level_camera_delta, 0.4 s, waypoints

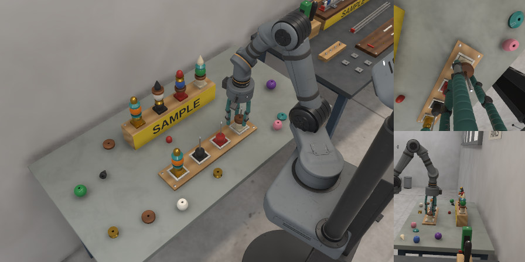R 157 1102 1002, 0 100 0, 92 0 40, 56. Base. Camera 2027, 0 76 65, 100 0 0

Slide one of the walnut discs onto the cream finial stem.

R500504500500500500495 B500500500
